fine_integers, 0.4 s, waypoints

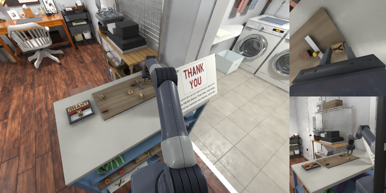R 775 -48 37, 26 1 -96, 2 -100 0, 44. Base. Head -12 47. Camera 20 137 688, 67 -14 -73, -21 -98 0
77457,-4758,3735,-31070,-372,-4148,4370,0,0,0,-2079,8205

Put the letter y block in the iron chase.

77470,-4757,3820,-31075,-168,-4222,370,24,-80,0,-2055,8205
